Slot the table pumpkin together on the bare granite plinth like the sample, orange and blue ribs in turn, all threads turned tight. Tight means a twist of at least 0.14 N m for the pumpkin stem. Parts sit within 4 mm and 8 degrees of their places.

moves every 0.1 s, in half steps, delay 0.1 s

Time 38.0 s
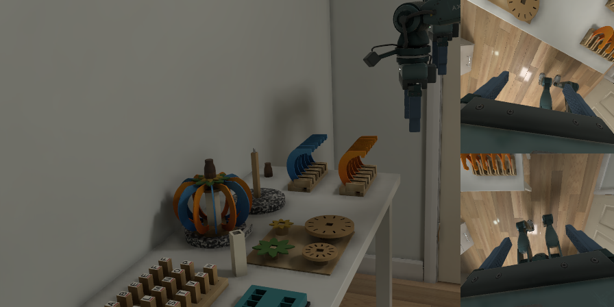C515 R635561628500600500521500598110e659522697 L589572540500600500522500598110e646507491

hold
R500496500 L500496500
R500484500e500484500 L500484500e500484500
R500470500e500468500 L500470500e500468500
R500458500e500460500 L500458500e500460500
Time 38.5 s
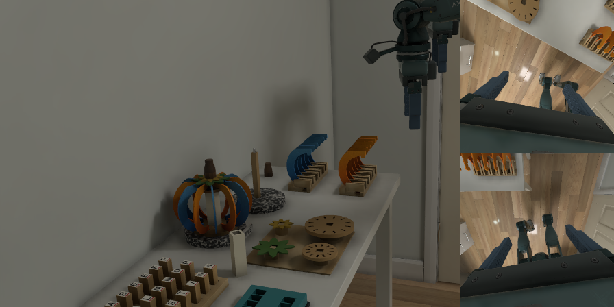C515 R635557628500600500521500598110e659518697 L589569540499600500522500598110e646504491

R500450500e502456499 L500450500e503458501
R500454500e502458499 L500452500e503458501
R500460500e500462500 L500460500e500462500
R500462500e500464500 L500464500e500462500
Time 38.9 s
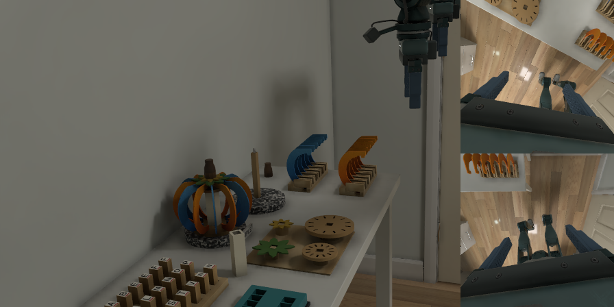C515 R635547628500600500521500598110e659509697 L589558540499600500522500598110e646495491

R500466500e500464500 L500466500e500464500
R500466500e500464500 L500466500e499464498
R500462500e500462500 L500464500e499462498
R500460500e500460500 L500460500e500460500
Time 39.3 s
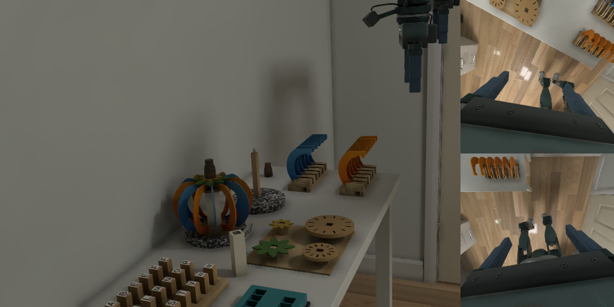C515 R635539628500600500521500598110e659500697 L589550540499600500522500598110e646486491

R500462500e500460500 L500460500e500460500
R500466500e498462501 L500466500e500462500
R500476500e499468503 L500476500e497466499
hold
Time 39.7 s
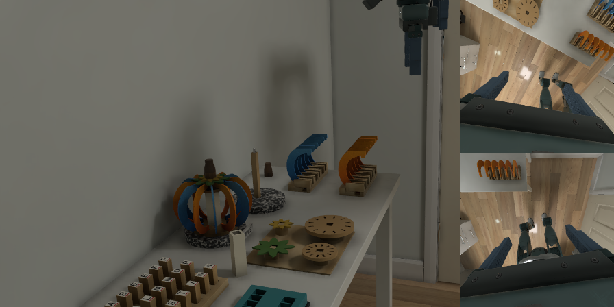C515 R635532628500600500521500598110e659492697 L589543540500600500522500598110e646478491

hold
hold
hold
hold
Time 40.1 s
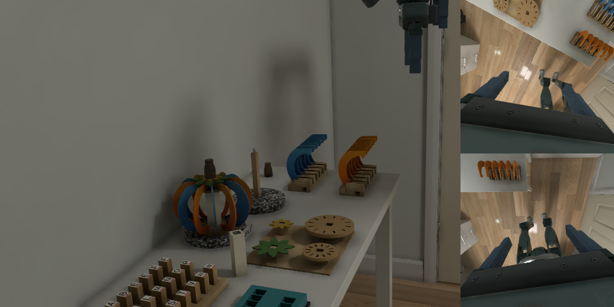C515 R635532628500600500521500598110e659492697 L589543540500600500522500598110e646478491

hold
B500503494
B500508482
B500514470
B501520459
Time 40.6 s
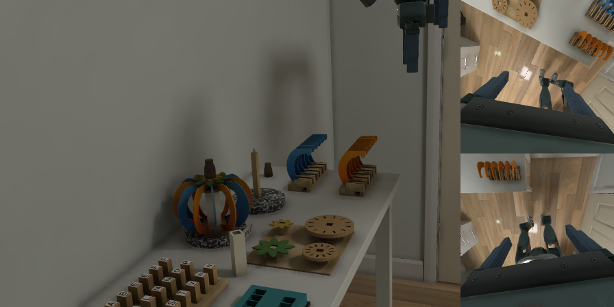C515 R636532628500600500524500597110e663492697 L587543542499600500525500597110e640478492

B502525449
B502529441
B502531434
B502533430
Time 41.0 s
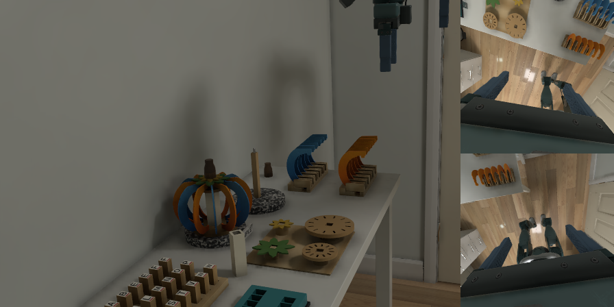C515 R639532630500600500540500592110e679492693 L577543553500600500541500591110e619478495

B502534427
B503535427
B503534430
B502531434
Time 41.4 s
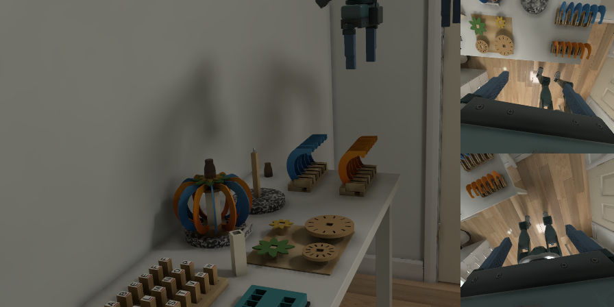C515 R644532631500600500559500581110e697492684 L566543570499600500560501580110e595478504

B502528440
B501524448
B501520458
B501515468
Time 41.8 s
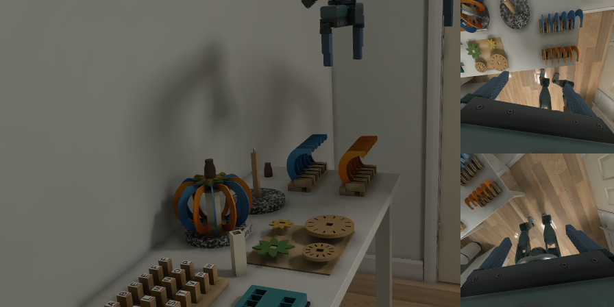C515 R649532632500600500572500569110e709492675 L561543585500600500573500568110e579478514

B500509480
hold
hold
hold
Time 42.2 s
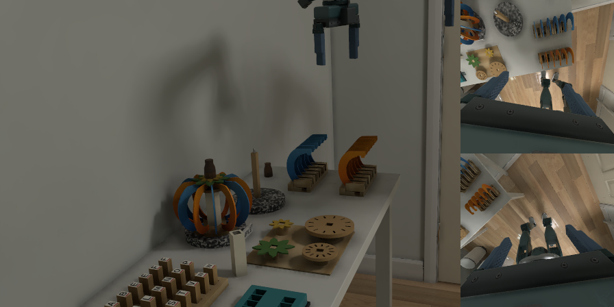C515 R650532632500600500576500565110e712492672 L560543589499600500576500564110e576478517

hold
hold
hold
L485522478506494506500
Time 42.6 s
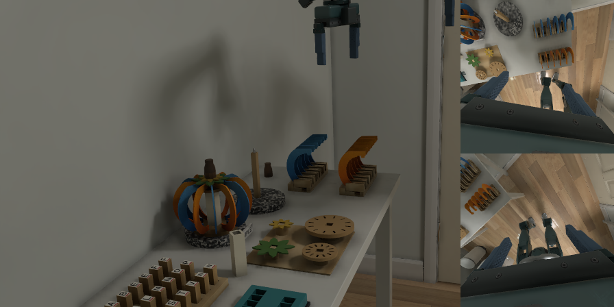C515 R650532632500600500576500565110e712492672 L560543589499600500576500565110e576478516

L469544453513490511500
L461554440517488513500
L459558436518486515500
L459560436517486518500
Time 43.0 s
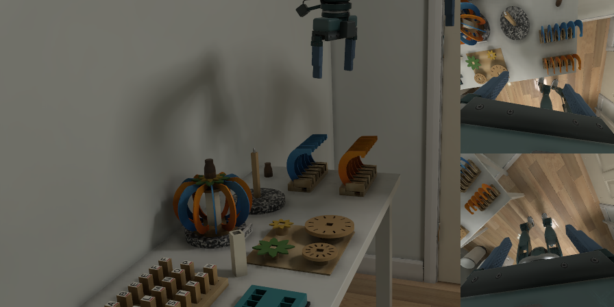C515 R650532631500600500576500565110e712492672 L553552579490599510571500570110e575488499

L460558438515486519500
L465550446513488515500
L471542457510492513500
L475538464509492511500e519664461
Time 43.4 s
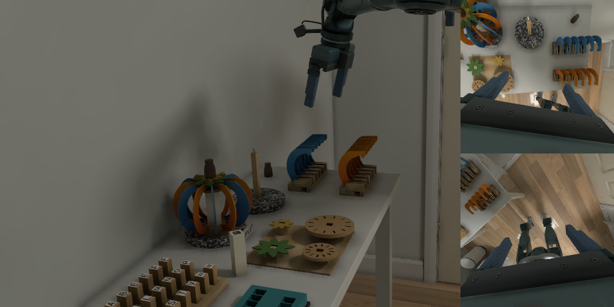C515 R650532631500600499576500565110e712492672 L545564566477595519564500577110e578514482

L470544455510490513500e540676470
L461554437512486516500e571664466
L465560428514484520500e591636466
L472562424513484523500e605608465
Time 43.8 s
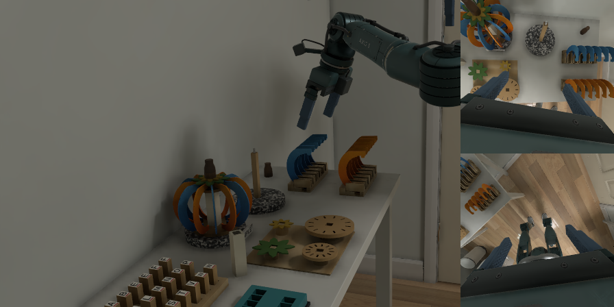C515 R650532632500600499576500565110e712492672 L538575555465590526557499582110e592550475

L486562423513484523500e616586466
L501560421513484523500
L511558422510484522500
L517558426510484522500
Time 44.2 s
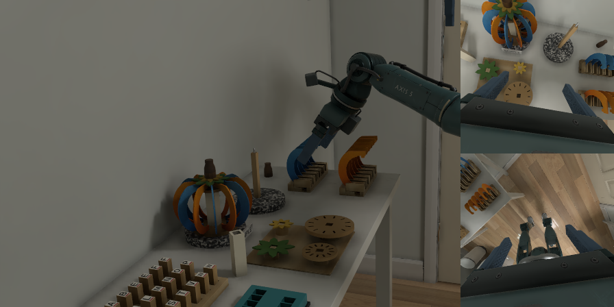C515 R650532632500600499576500565110e712492672 L537588538447580529547499588110e620566469

L514556448507490517500
L507552475502496508500
L502538492
hold
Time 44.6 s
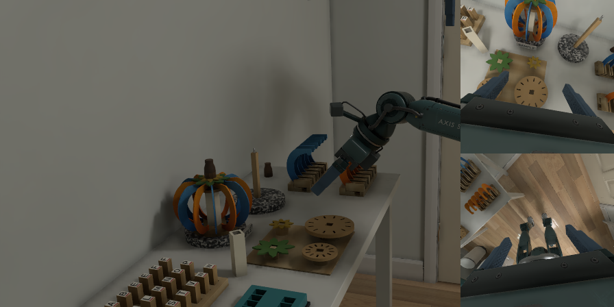C515 R650532632500600500576500565110e712492672 L539600528438573529542500591110e634570469

hold
hold
hold
hold
hold
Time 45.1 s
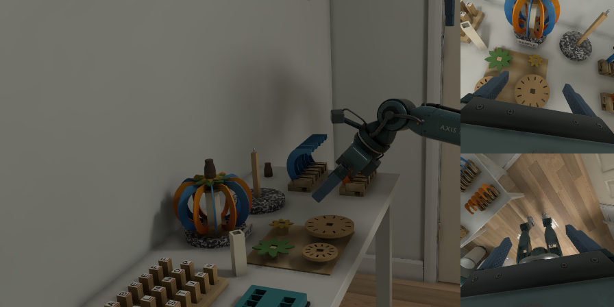C515 R650532632500600500576500565110e712492672 L539601528438573528542500591110e634570469

L500530500
L503560501
L503572501
L503570501501500502500
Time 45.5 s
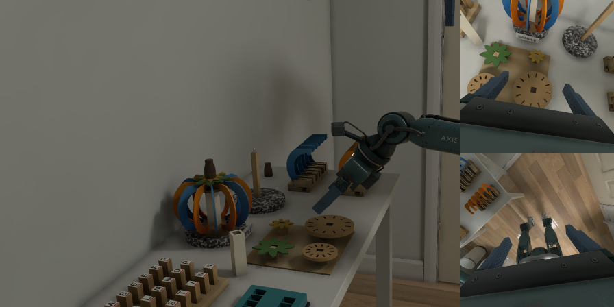C515 R650532632500600500576500565110e712492672 L539611529438573528542500591110e637573471

L503560501
L502546499
L500526500
hold
